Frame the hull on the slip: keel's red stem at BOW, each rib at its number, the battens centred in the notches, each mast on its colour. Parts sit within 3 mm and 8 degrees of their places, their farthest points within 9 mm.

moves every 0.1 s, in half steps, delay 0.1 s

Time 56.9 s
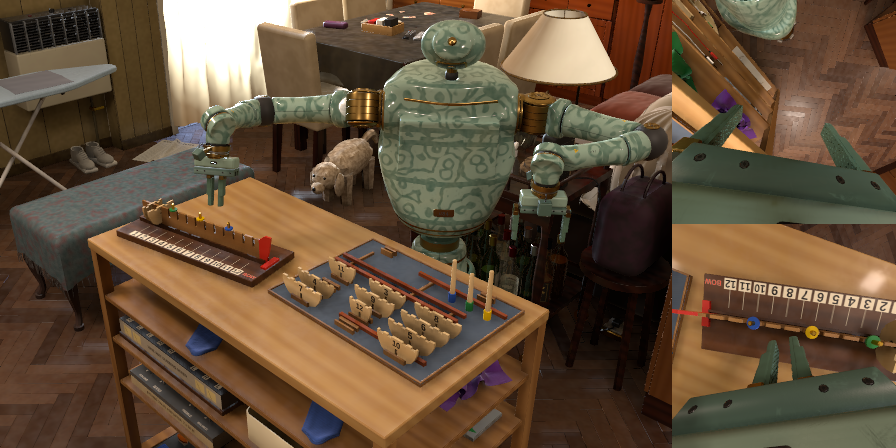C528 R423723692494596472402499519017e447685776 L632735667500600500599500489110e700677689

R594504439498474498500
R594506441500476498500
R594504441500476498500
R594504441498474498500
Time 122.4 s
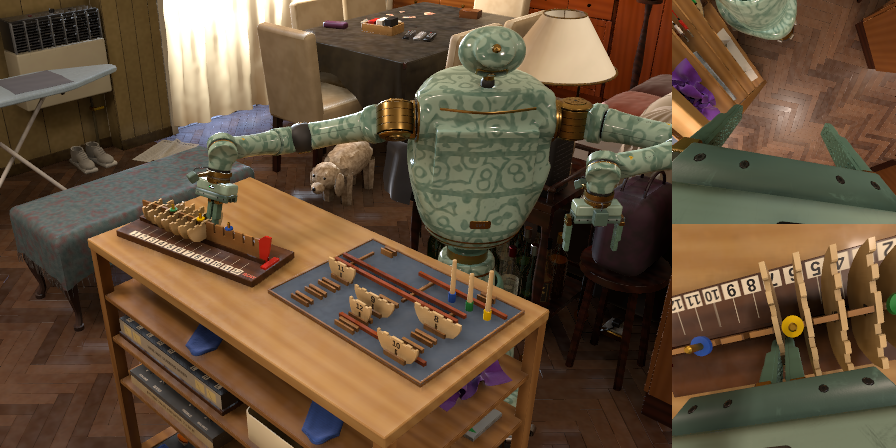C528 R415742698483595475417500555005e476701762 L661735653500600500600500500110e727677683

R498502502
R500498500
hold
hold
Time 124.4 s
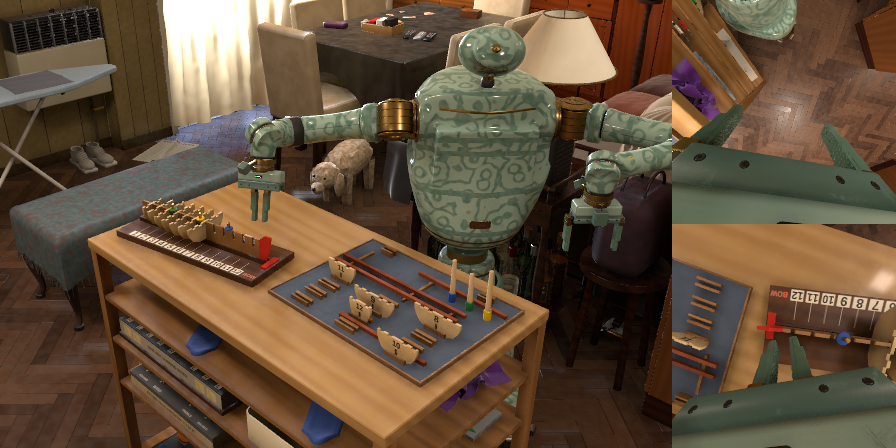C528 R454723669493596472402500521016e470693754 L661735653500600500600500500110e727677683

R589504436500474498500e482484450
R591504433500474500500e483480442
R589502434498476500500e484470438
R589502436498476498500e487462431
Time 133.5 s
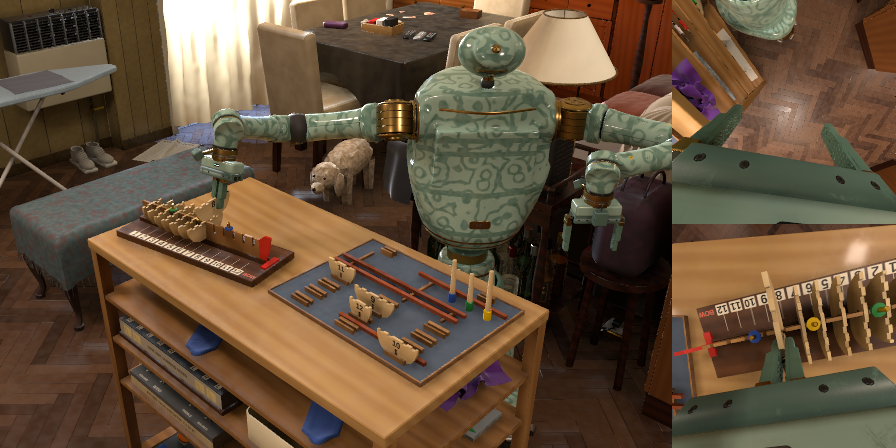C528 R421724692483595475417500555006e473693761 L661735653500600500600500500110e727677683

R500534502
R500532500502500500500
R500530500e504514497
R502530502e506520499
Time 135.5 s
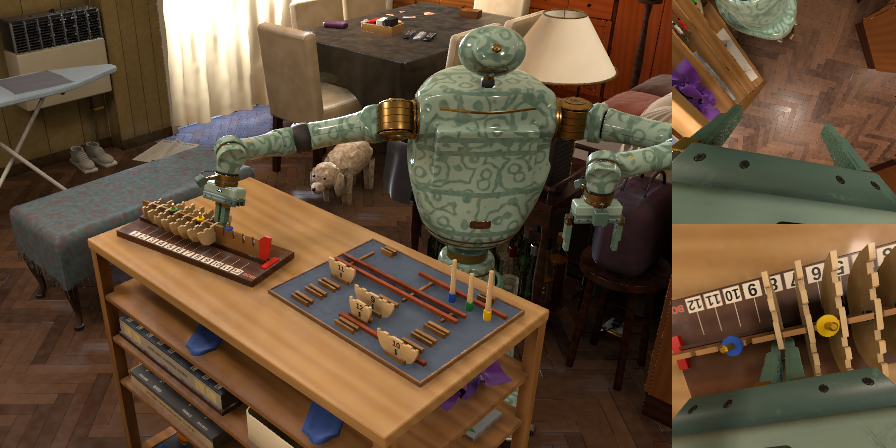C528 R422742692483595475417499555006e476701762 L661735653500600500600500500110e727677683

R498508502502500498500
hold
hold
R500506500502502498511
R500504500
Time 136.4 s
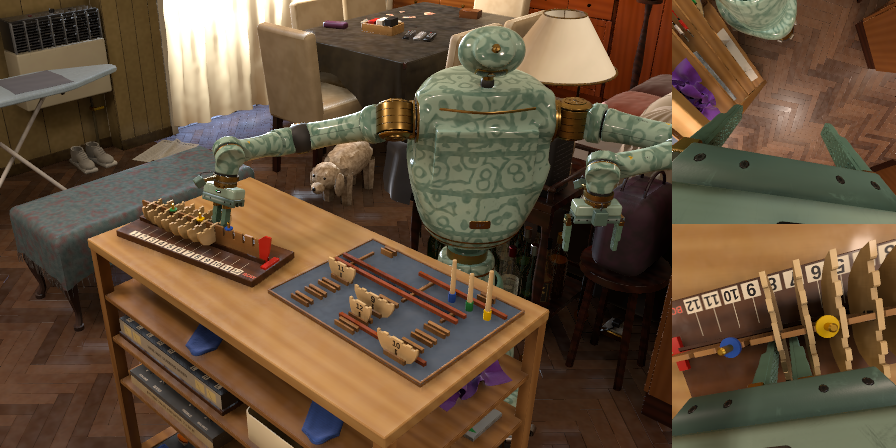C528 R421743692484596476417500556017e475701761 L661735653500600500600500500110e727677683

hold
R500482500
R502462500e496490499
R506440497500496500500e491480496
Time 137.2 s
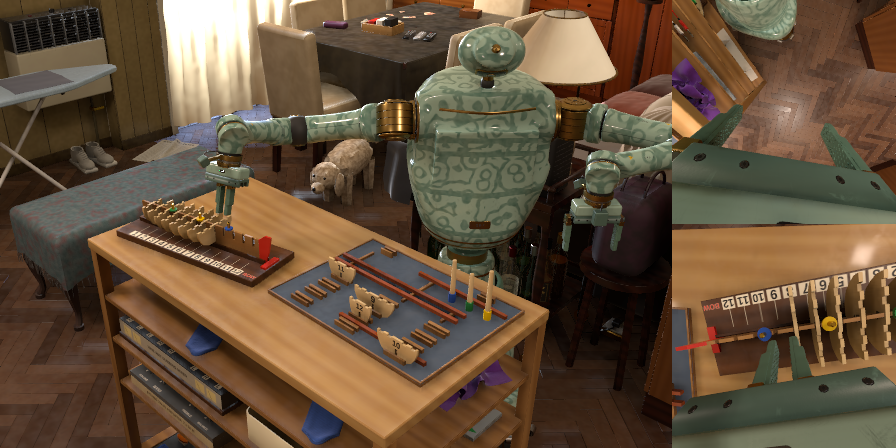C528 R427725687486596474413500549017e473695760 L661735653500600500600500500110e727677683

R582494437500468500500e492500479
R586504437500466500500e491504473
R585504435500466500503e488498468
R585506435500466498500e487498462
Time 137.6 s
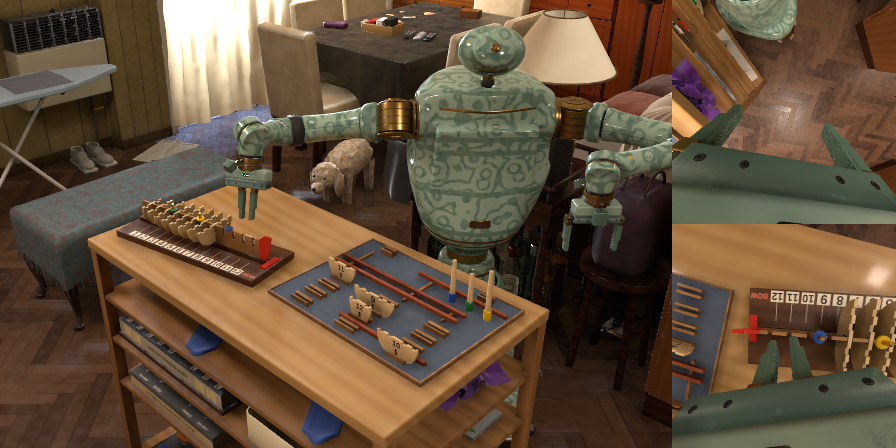C528 R445724673492596472403499526017e471693756 L661735653500600500600500500110e727676683

R586504437500466498500
R586504437498466498500
R585506435498466498500
R585506435500466498500
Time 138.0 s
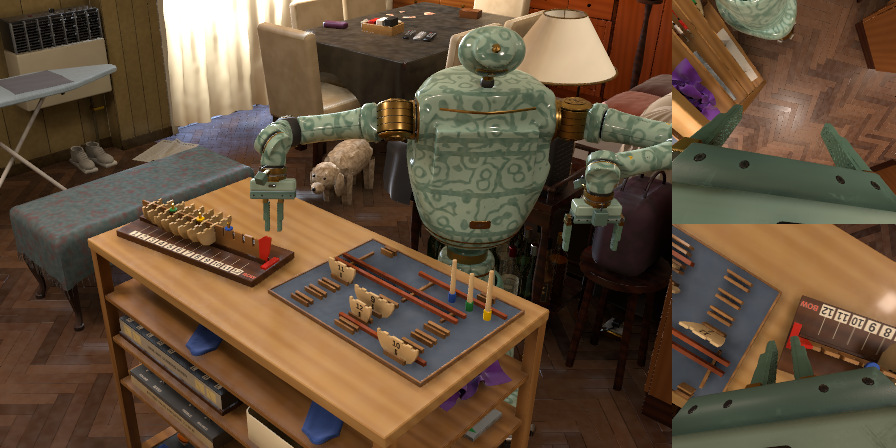C528 R464725659500596471400500500020e467691747 L661735653500600500600500500110e727677683

R586504437500466498500
R586504437498466498500
R586504437498466498500
R584504437498466500500
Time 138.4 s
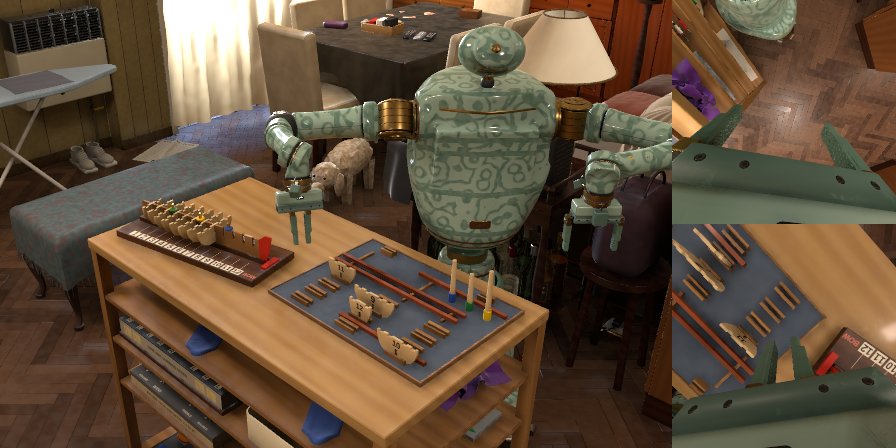C528 R483726645507596472403500474020e464683733 L661735653500600500600500500110e727677683

R586504437498466500500
R586504437498468498500
R586504437498468498500
R584504437500466498500
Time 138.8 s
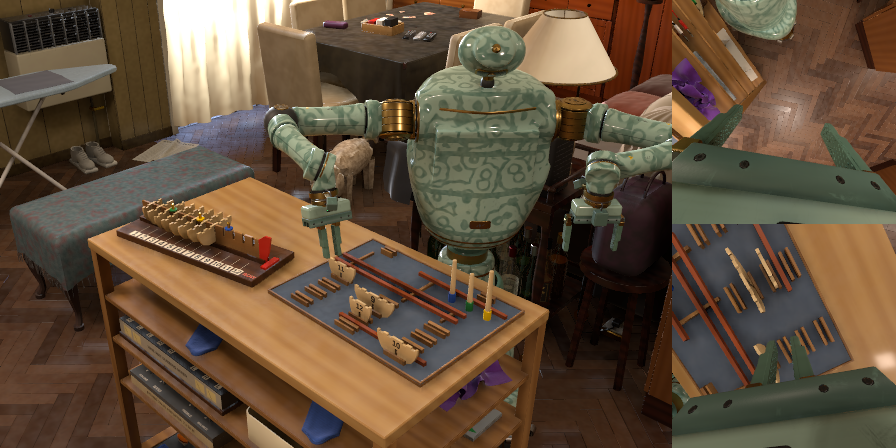C528 R502728631514596475413500451020e465671714 L661735653500600500600500500110e727677683

R582510437500468498503
R565528449498474498500
R548544462498480498500
R524546479498490498500
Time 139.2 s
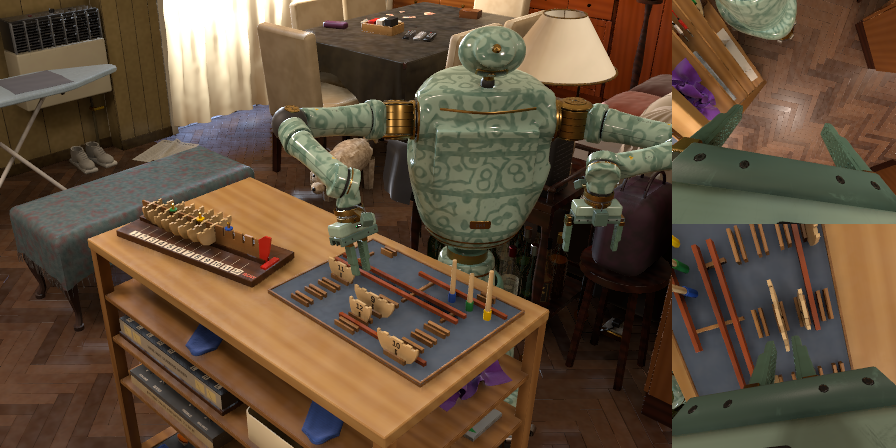C528 R518732619520596479426500433023e472666695 L661736653500600500600500500110e727677683

R507536493
R500518500498500500500
hold
hold
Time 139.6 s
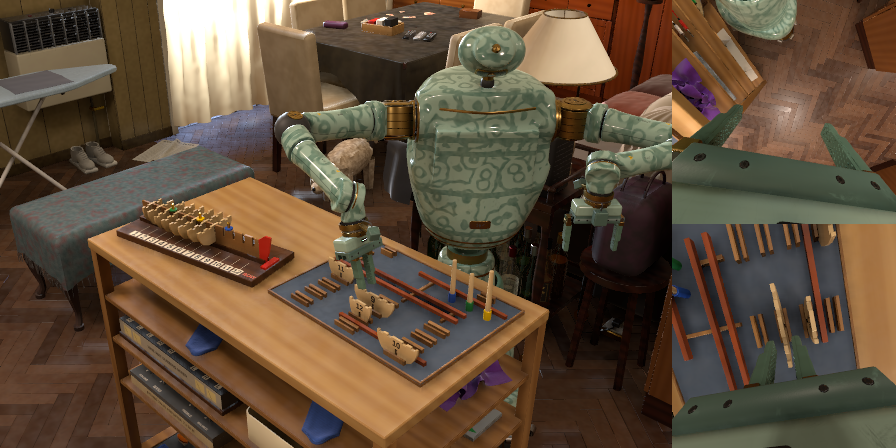C528 R520739618520596479428500431023e474668690 L661735653500600500600500500110e727677683

R498500500
hold
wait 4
R500510500
R500524500500500500496
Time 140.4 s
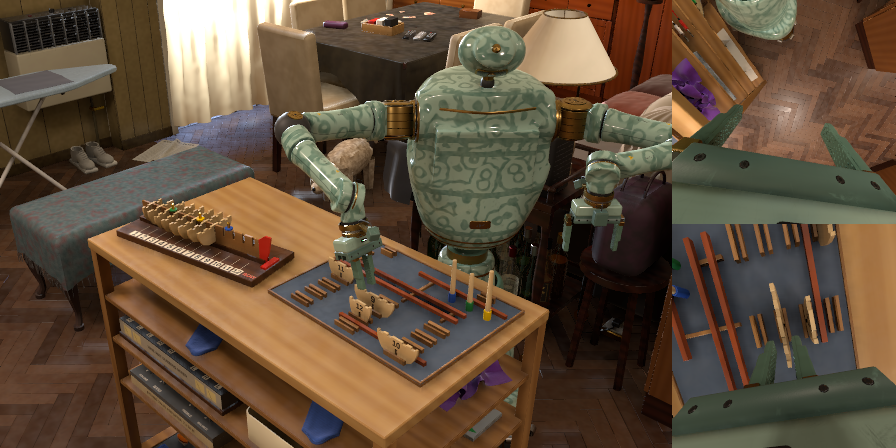C528 R519739617520596479428500431023e474668690 L661735653500600500600500500110e727677683

R500534500
R500538500500500500495
R500534500
R500526502
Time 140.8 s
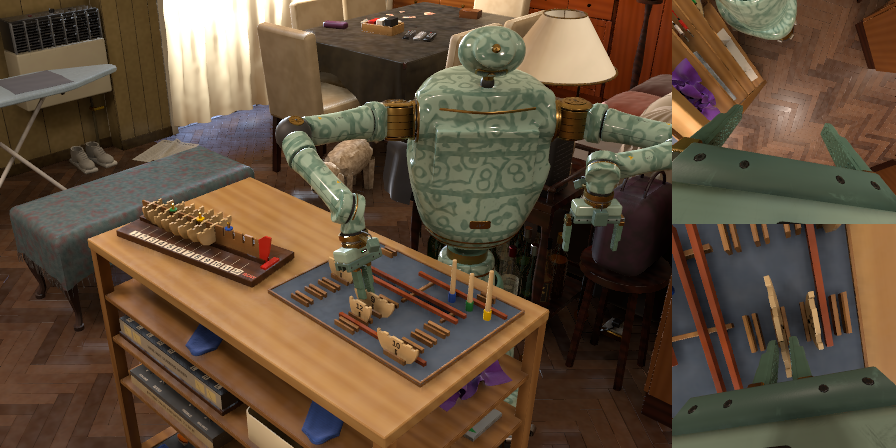C528 R520747617520596479428500431016e474670689 L661735653500600500600500500110e727677683

R500514502
hold
hold
R500498502500500500484
hold
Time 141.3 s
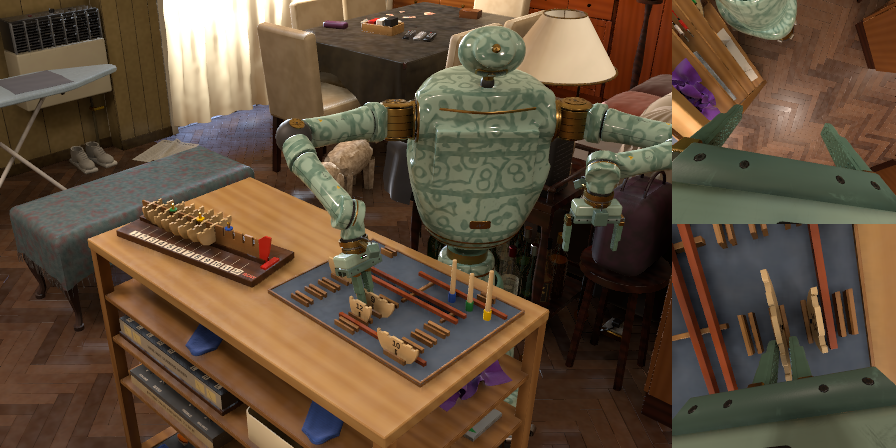C528 R520750617520596479428500431016e475672688 L661735653500600500600500500110e727677683

hold
hold
hold
hold
R500482500e499486504
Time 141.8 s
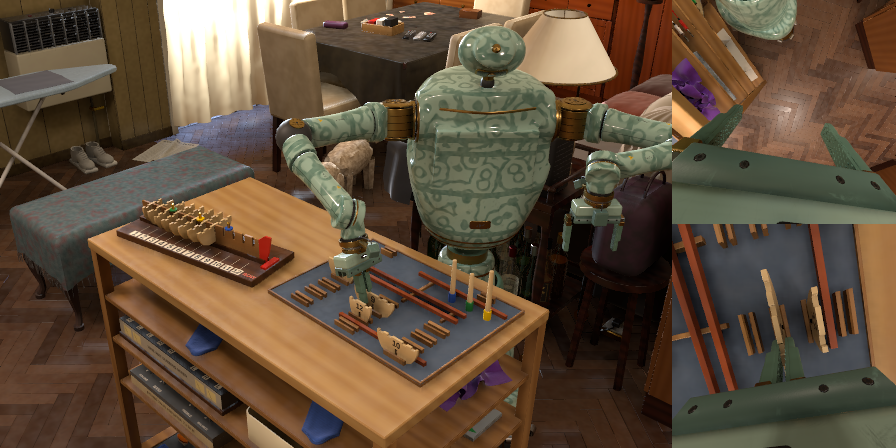C528 R520750617520596479428500431005e475672688 L661735653500600500600500500110e727677683

R496462503498502500500
R488442511500506500500
R474432521500512500500
R450436538500522500500
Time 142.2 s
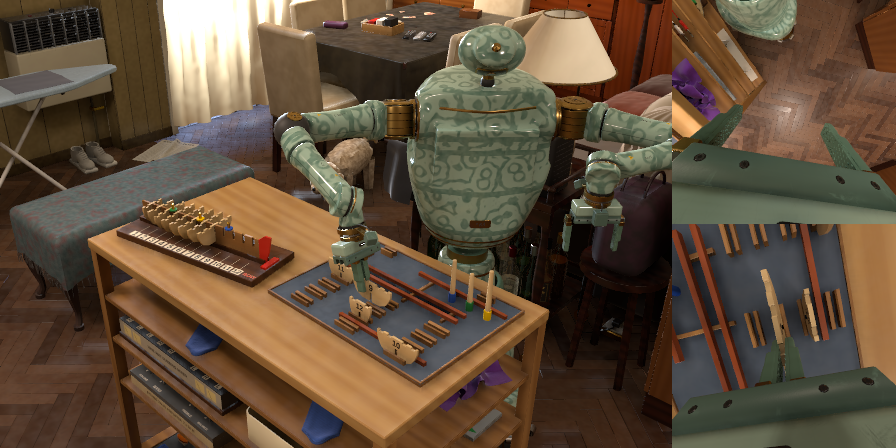C528 R518740619520595478426500433005e473669691 L661736653500600500600500500110e727676683

R431452554500530500500
R421466564502534500500
R417474565502534500500
R416478563500536500500
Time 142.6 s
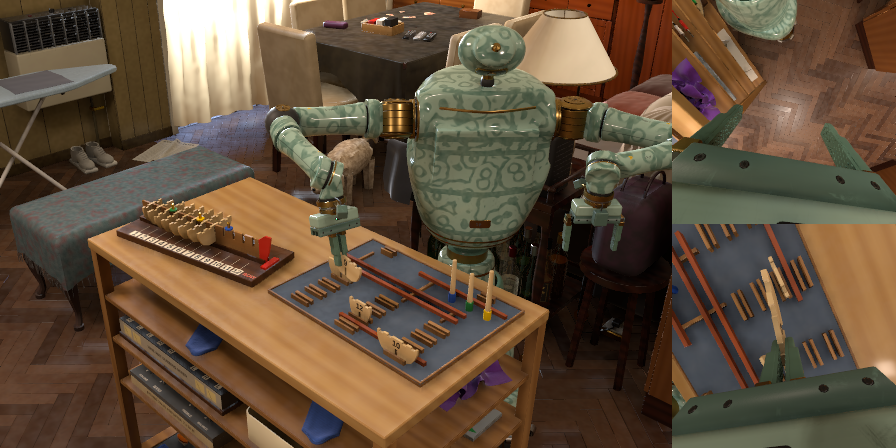C528 R502730631515595474412500452005e466670709 L661735653500600500600500500110e727676683

R417480565500536502500
R415478567502536502500e498550584
R415478567502536500500
R415480565502536500500
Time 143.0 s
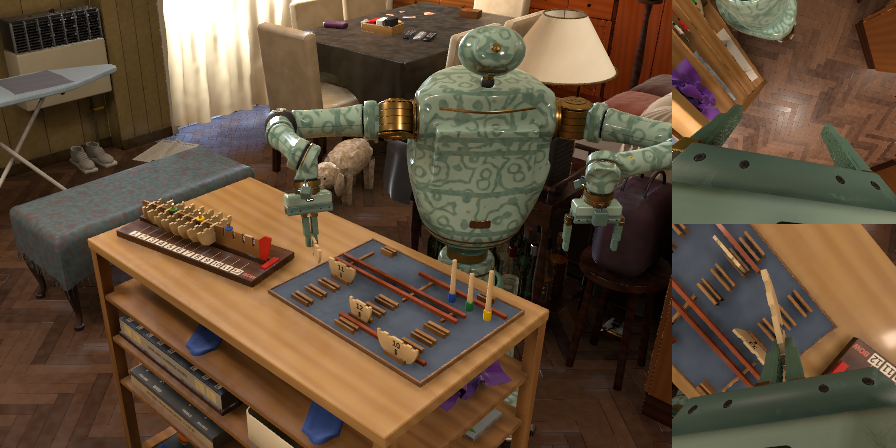C528 R484725645507595470403500477005e464679729 L661736653500600500600500500110e727677683

R415478565502536502500
R415478567502536502500
R415478567500536502500e515524556
R415478565500538502500e515522546
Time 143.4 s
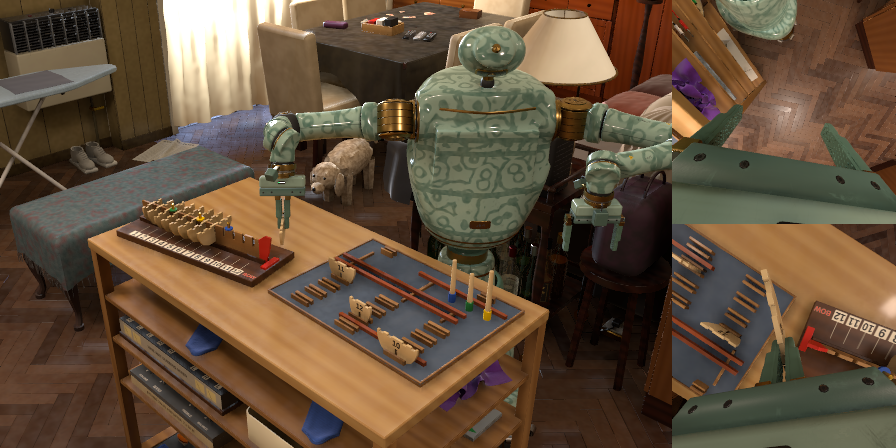C528 R466721660499595470400500504005e466687744 L661735653500600500600500500110e727677683

R415478565502536502500
R415478567502536500500
R415478567500536500500
R413480568500536502500e509496527
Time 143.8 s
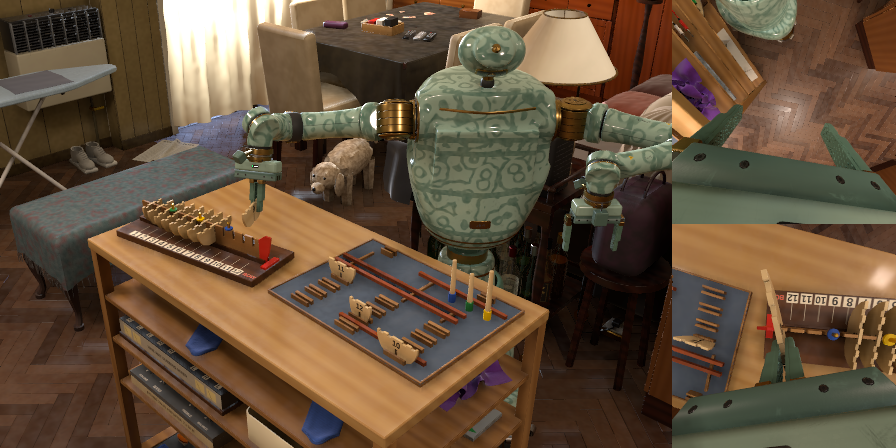C528 R448716674492595471405501531005e469690754 L661735653500600500600500500110e727677683

R417488567502536502500e508498521
R431516556502530502500e510508518
R449542540500522502500
R472546522500512502500
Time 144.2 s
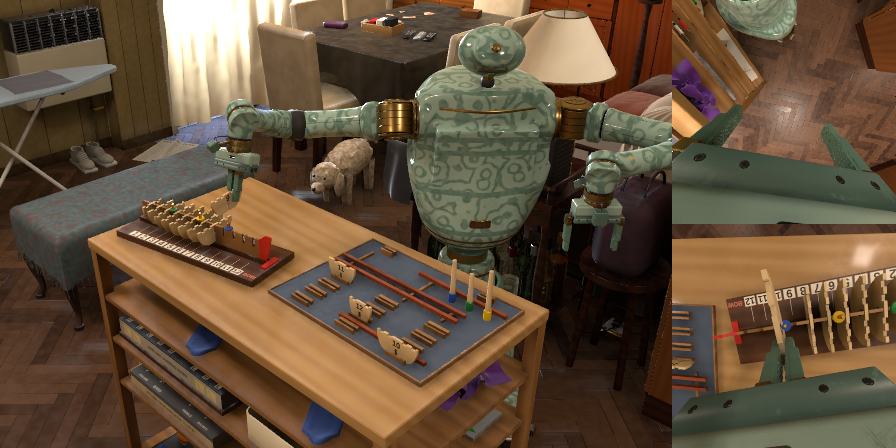C528 R432717687485596475415500552005e472690760 L661735653500600500600500500110e727676683

R491536508
R500518502
R500506500
hold
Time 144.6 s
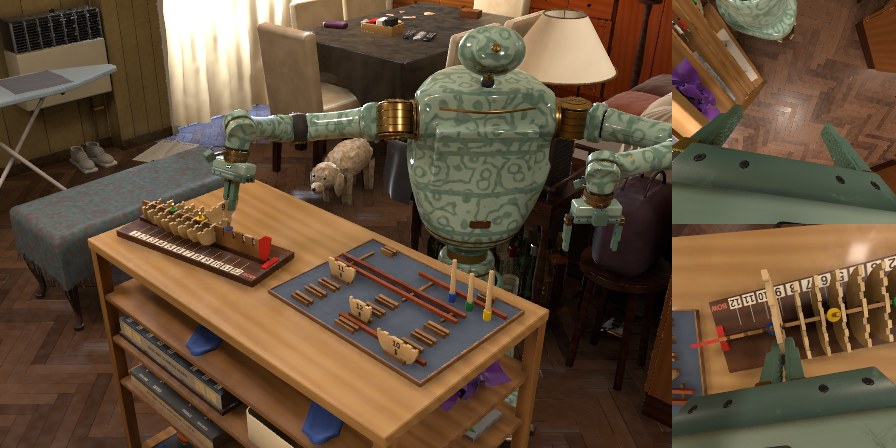C528 R430723688483595475417500555005e473693762 L661735653500600500600500500110e727676683

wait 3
R500498502
hold
hold
R500514500
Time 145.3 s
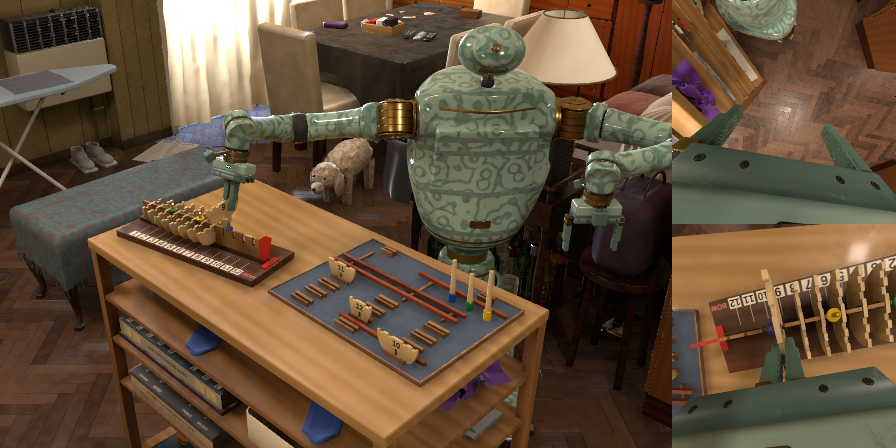C528 R430724689483595475417500555005e473693762 L661735653500600500600500500110e727676683

R498528500
R498532500e507520503
R500532502e506520501
R500530502e506518501
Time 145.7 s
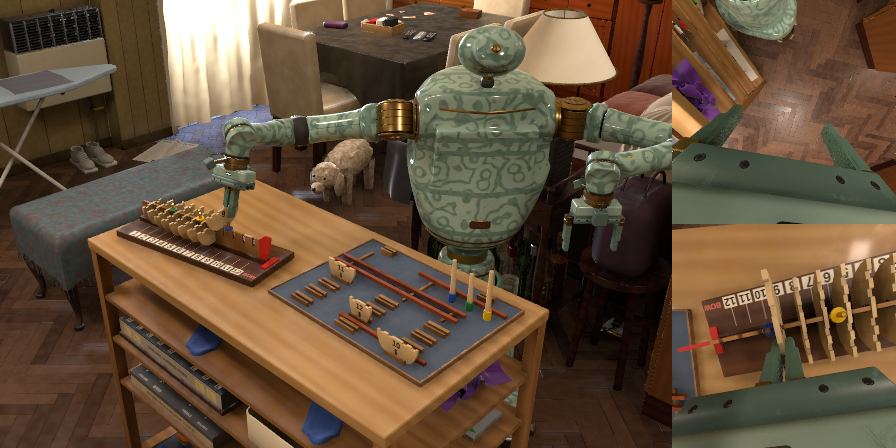C528 R429730688483595475417500555005e474696762 L661736653500600500600500500110e727677683

R500530502500500498500
R500532502
R500528500
R500518500
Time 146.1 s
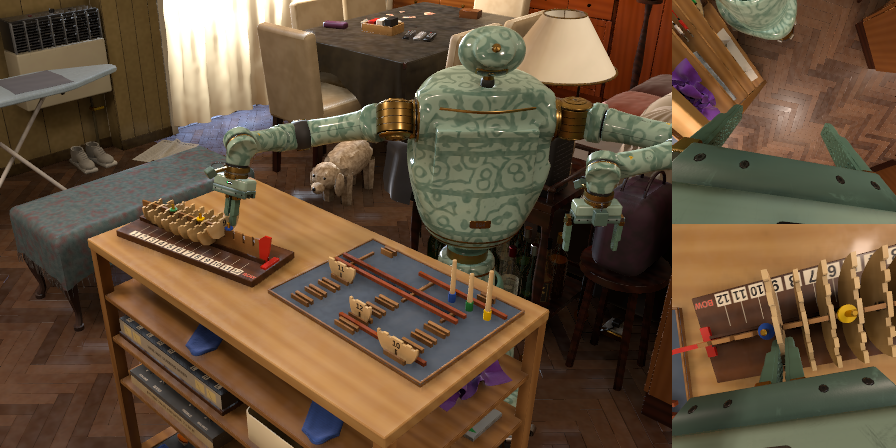C528 R429736689484595475417500555005e475699763 L661735653500600500600500500110e727677683

hold
hold
hold
R498508502
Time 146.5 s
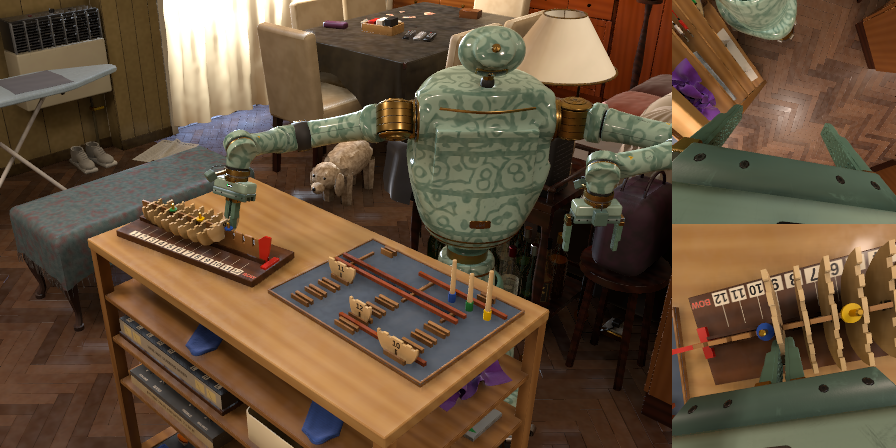C528 R429737688484595475417501555005e476700763 L661735653500600500600500500110e727677683

R498516502
R498520502502502500500
R498522502
R498520502e500498502
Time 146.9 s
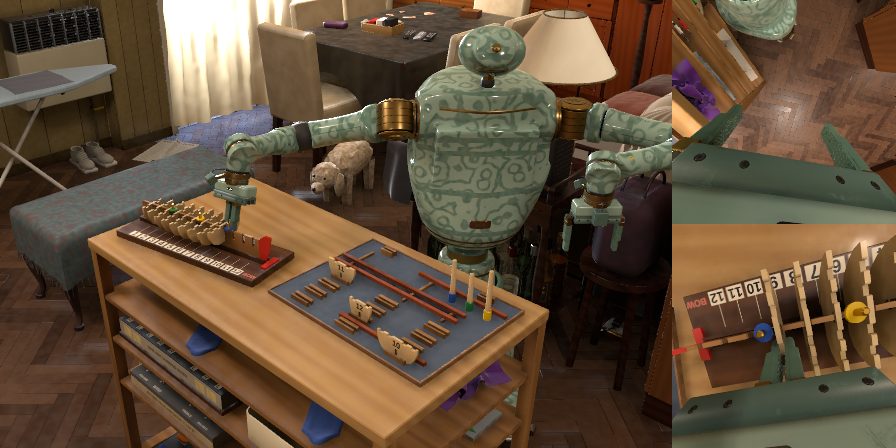C528 R429740688484595475417500555005e476701763 L661735653500600500600500500110e727677683

R498518502e499492504
hold
hold
hold
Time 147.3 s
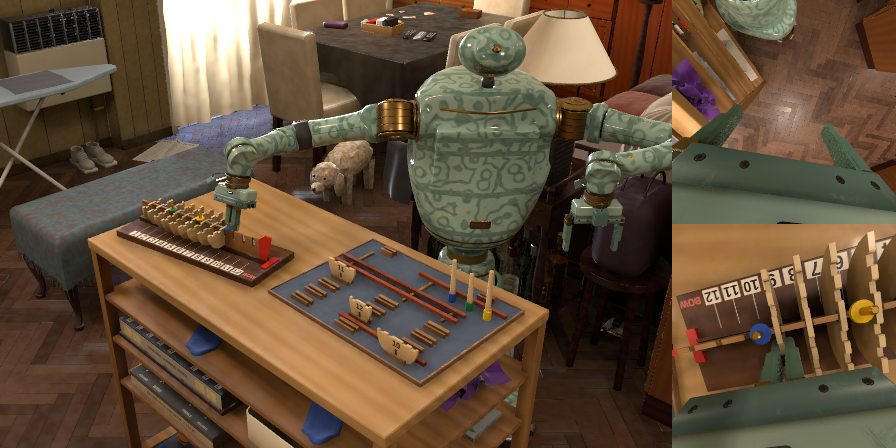C528 R429742689484595475417500556005e476700764 L661735653500600500600500500110e727677683

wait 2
R498504500502500500511
R498502500
R500498500
hold
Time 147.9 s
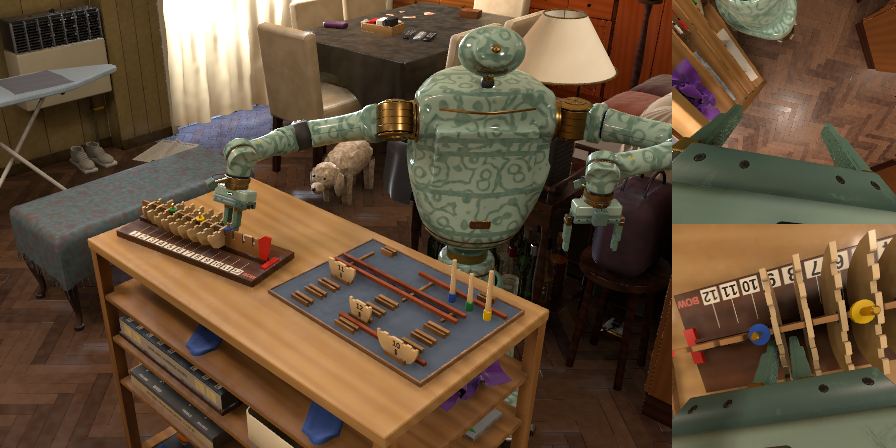C528 R429743689484596476417500556016e476700763 L661735653500600500600500500110e727677683

hold
hold
R498482500
R500460500
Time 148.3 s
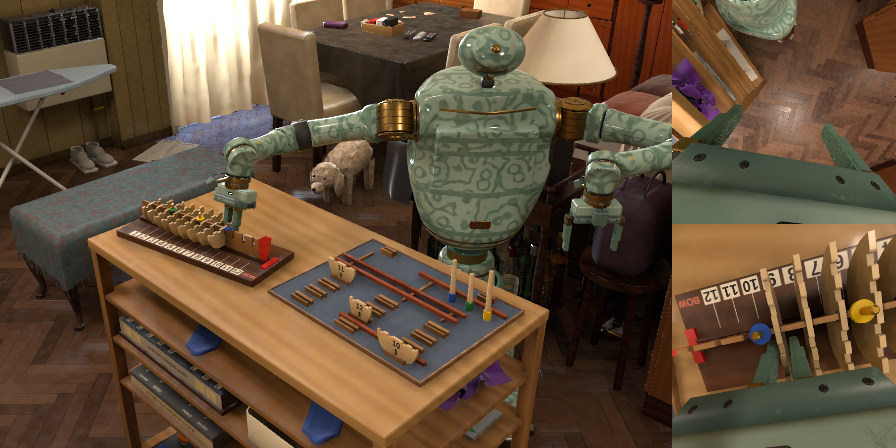C528 R429742689484596476417500556016e476700763 L661735653500600500600500500110e727677683

R507438495500498500500
R513424485500494500500e486470489
R533430461500486500500e484476479
R553448439500480500500e479476465
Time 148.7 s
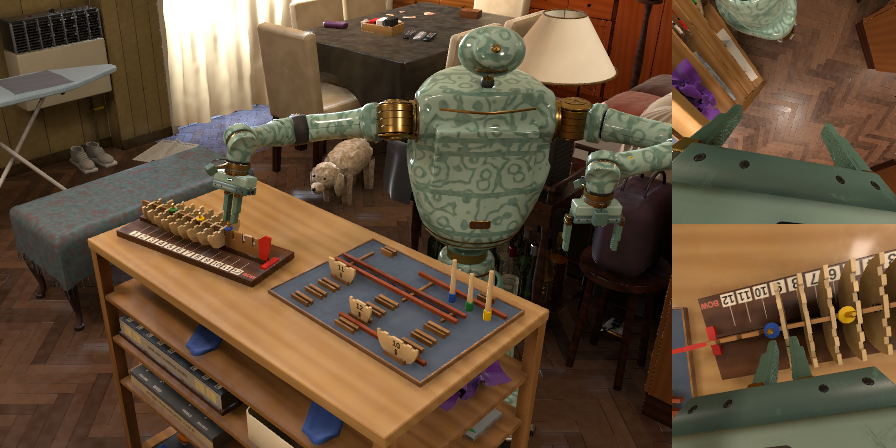C528 R431730687484596475416500554016e474694762 L661735653500600500600500500110e727677683

R565476426500476500500e480484461
R570496421500474498500e481492453
R572504419500472498500
R572506419500472500500
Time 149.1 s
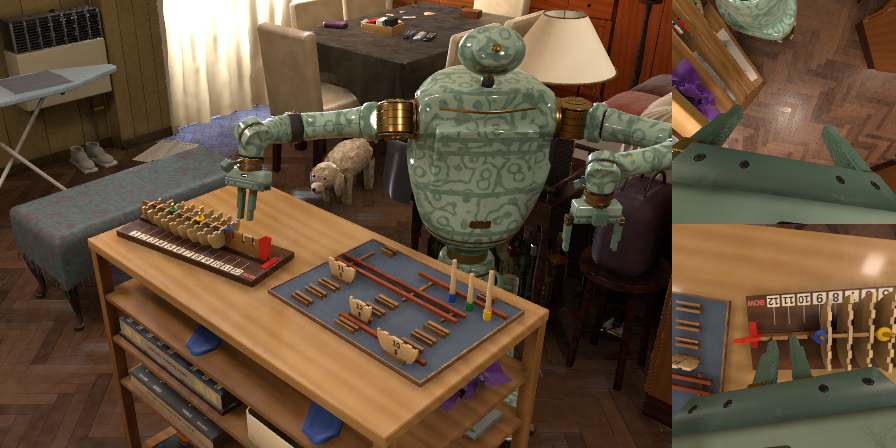C528 R444723671489596473408500538016e469690754 L661736653500600500600500500110e727677683

R572506419498472500500
R574506418498472498500
R572506419498472498500
R572506419500472500503
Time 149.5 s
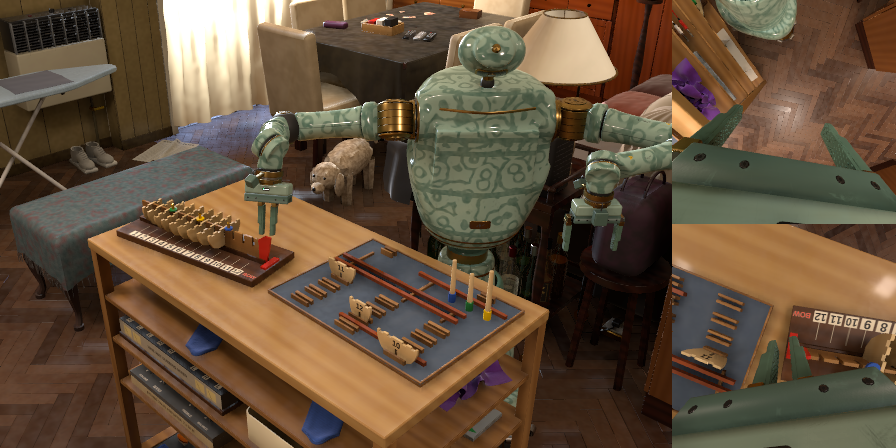C528 R460725653495596471402500518016e465685740 L661735653500600500600500500110e727677683

R572506419500472500500
R572506421498472498500
R570504421498474498500
R572504419498474498500e513456412
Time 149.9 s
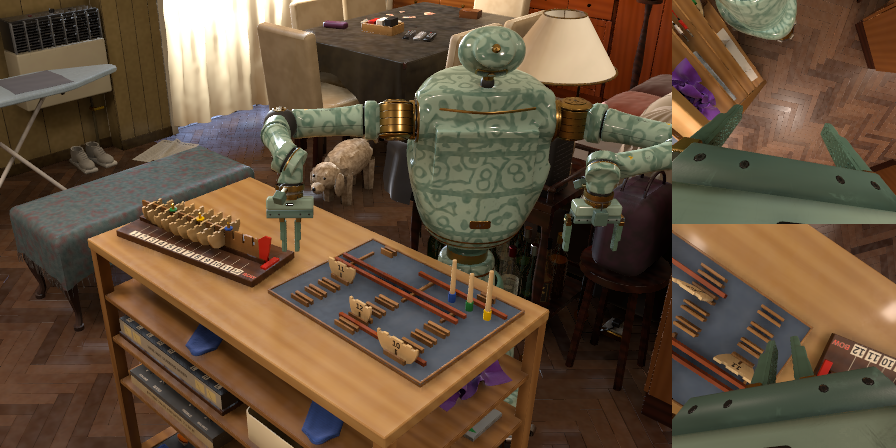C528 R476726635501596471400500496019e464676723 L661735653500600500600500500110e727677683

R572506419498472500500e521458408
R572506419498472500500e529466409
R572506419498472498500e537472409
R572504419498472498500
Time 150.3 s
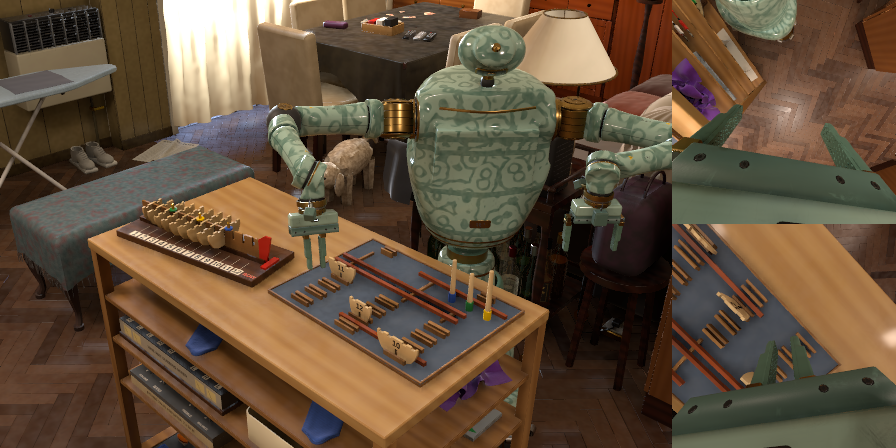C528 R492728617507596472403500476019e468667702 L661736653500600500600500500110e727677683

R572504419498472500500
R570506421498472500500
R570506419498472498500
R572506419498474498503
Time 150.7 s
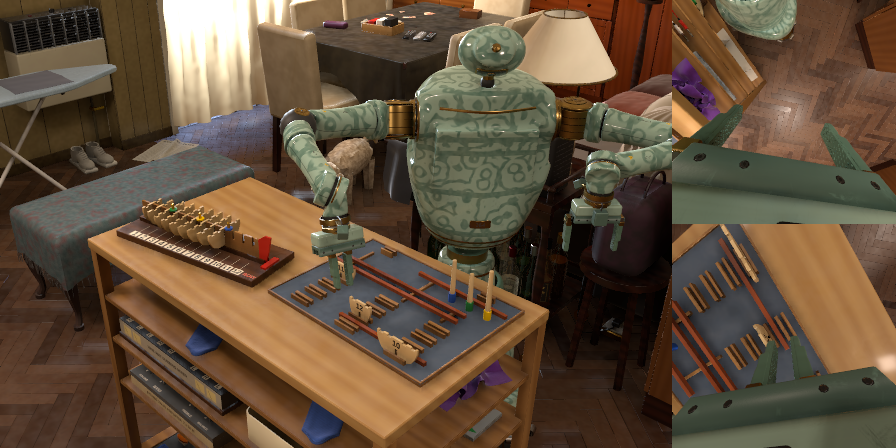C528 R508729600513596474411500455019e480664682 L661735653500600500600500500110e727676683

R570504419498474500500
R568506420498472500500
R562518429498476500500
R548532444498482500500
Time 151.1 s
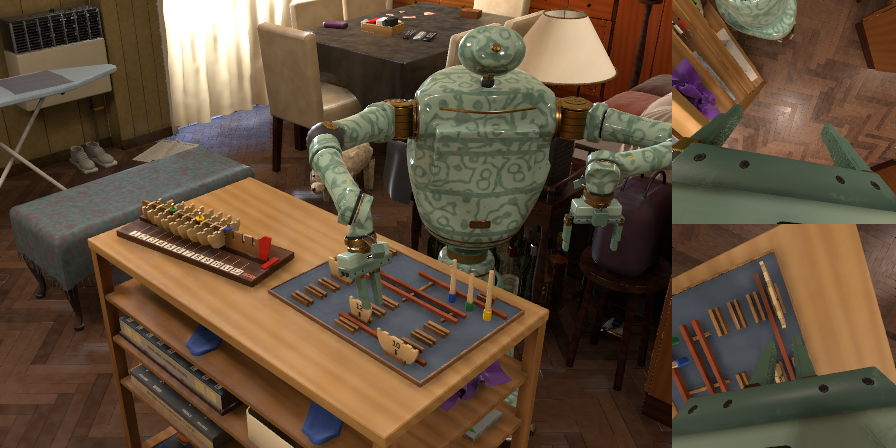C528 R523731582519596478422501437022e498667664 L661735653500600500600500500110e727676683

R526536468498490500500
R508532488498496500500
R497518496
hold
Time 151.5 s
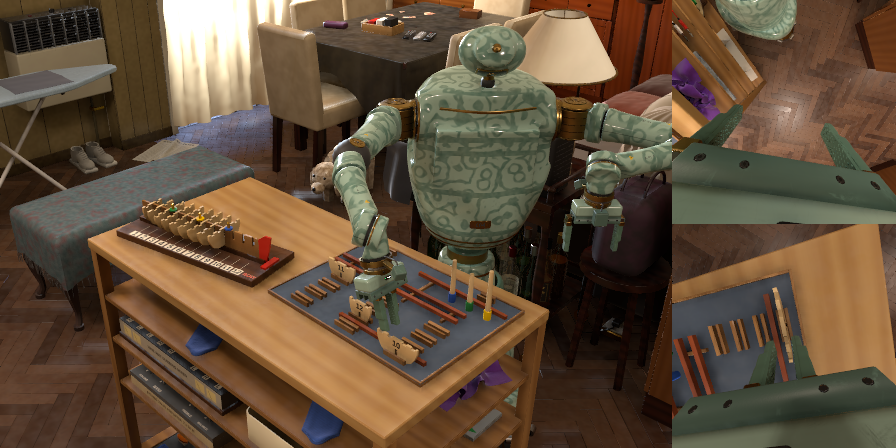C528 R531738574520596480428500430022e511674657 L661736653500600500600500500110e727676683

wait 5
R500500502
hold
hold
hold
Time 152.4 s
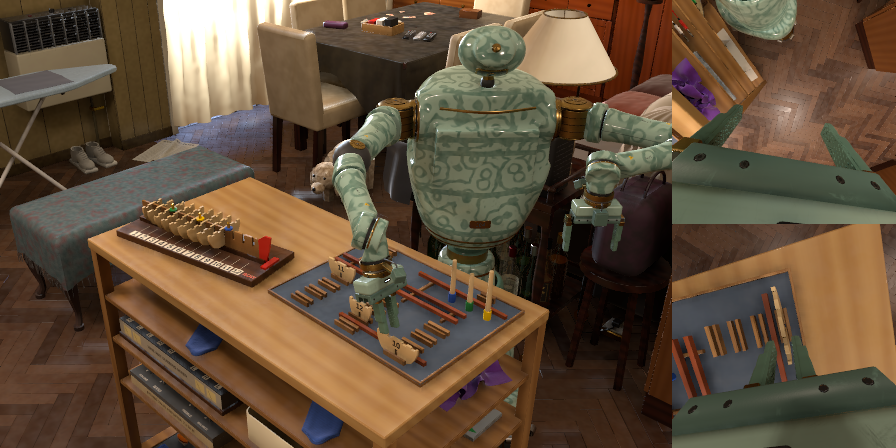C528 R530739574520596479428500431022e511674657 L661735653500600500600500500110e727676683

R500510500
R500524500500500500496
R500534500
R498538500498500500495
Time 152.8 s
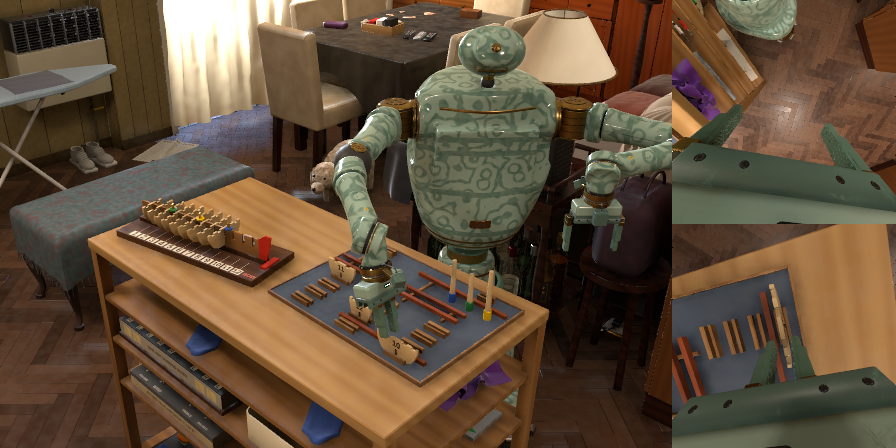C528 R530743574520596479428500431018e511676656 L661735653500600500600500500110e727676683

R498534502
R500524502
R500514500
hold
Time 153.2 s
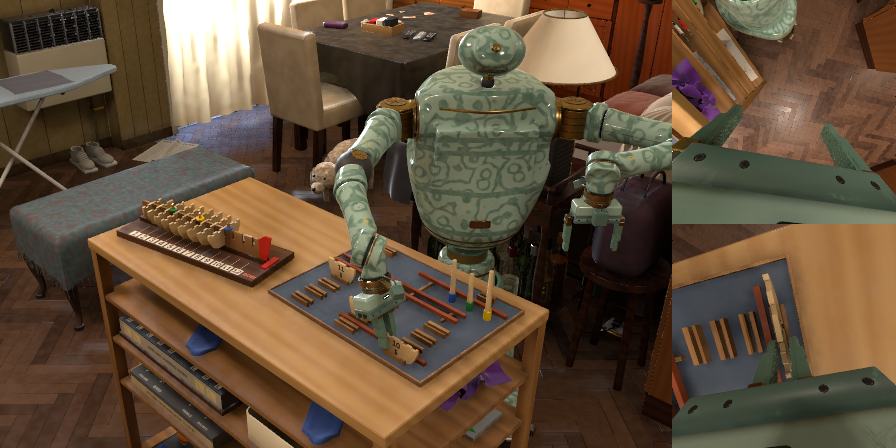C528 R530750574520596478428500431016e512680656 L661735653500600500600500500110e727676683

hold
R500498502500500500484
hold
hold
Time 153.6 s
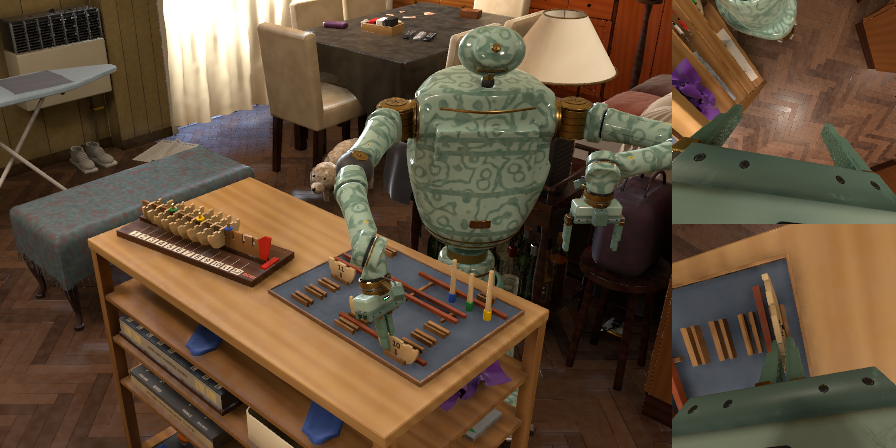C528 R530750574520596478428499431005e512681656 L661735653500600500600500500110e727676683

hold
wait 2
R500482502
R497464505500502500500
R482448522500508500500
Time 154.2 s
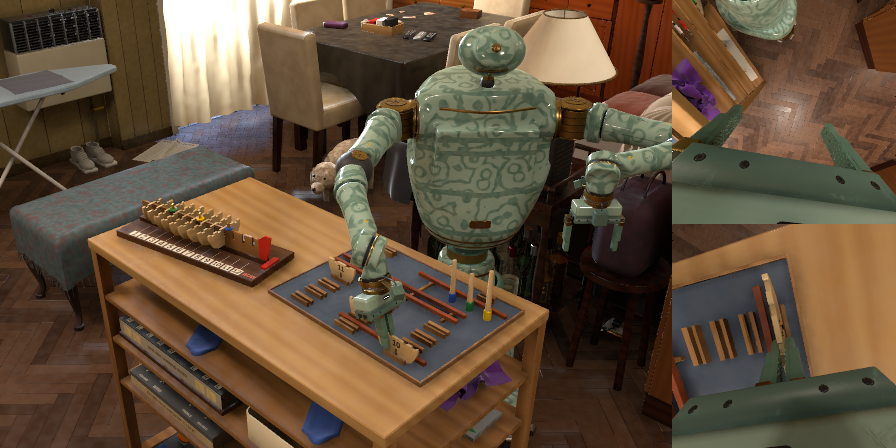C528 R530749574520596478428500431005e512680656 L661736653500600500600500500110e727676683

R463444542500514498500
R445456562502522498500
R435472576502526500500
R432480582502528500500
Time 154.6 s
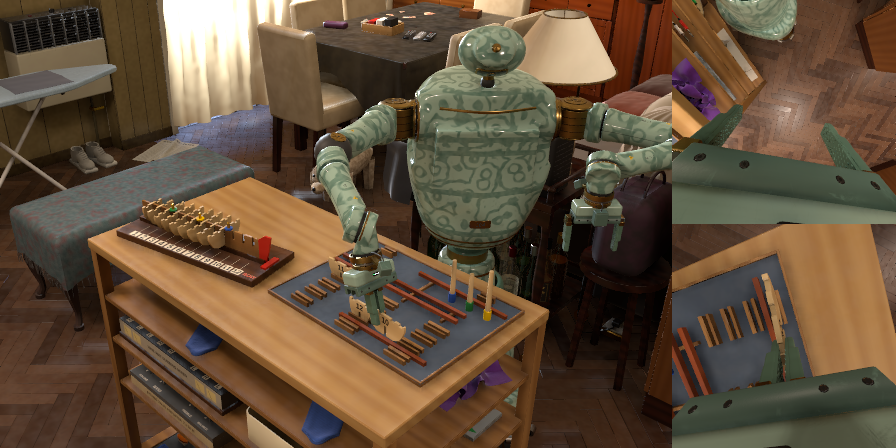C528 R523738582518595476421500439005e497671664 L661735653500600500600500500110e727676683

R432482582502528500500
R430482583502528500500e432482580
R428482583502530500500e437484587
R428482583502530500500
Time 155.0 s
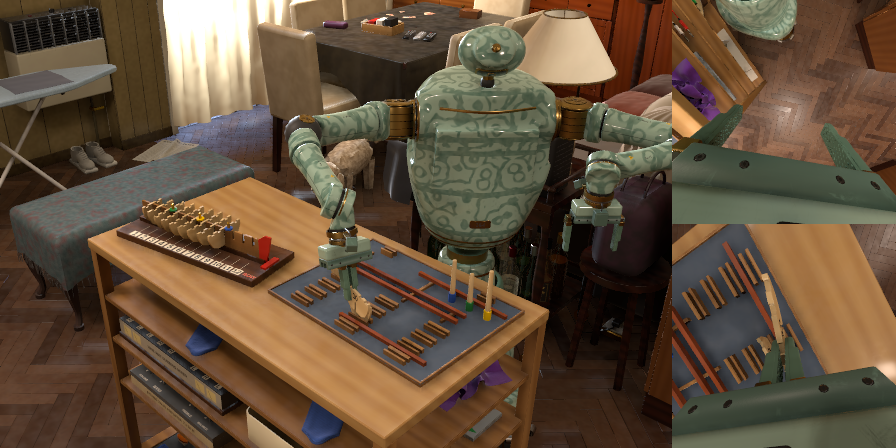C528 R508734599513595473410500457005e479666682 L661736653500600500600500500110e727677683

R430482583502528500500
R430482581500528500500
R430484581502530500500
R428484583502530500500
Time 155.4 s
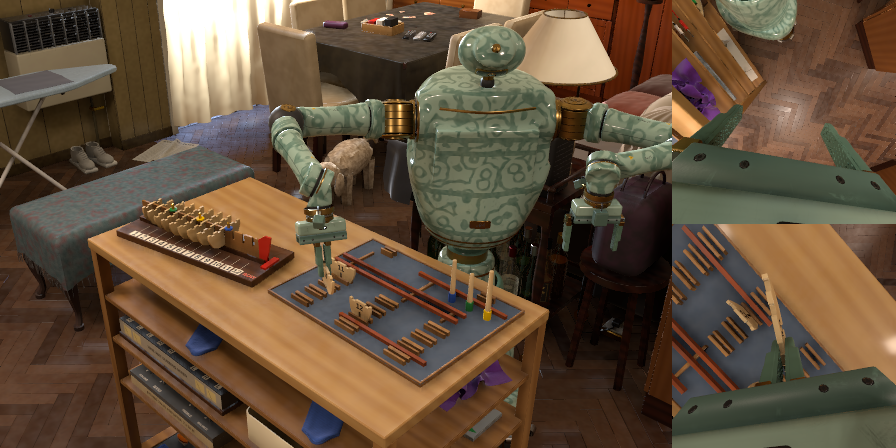C528 R493730617507595470403500477005e468667703 L661735653500600500600500500110e727677683

R428482583502528500500
R428482583502528502500
R428482583502530502500
R430482583502530500500
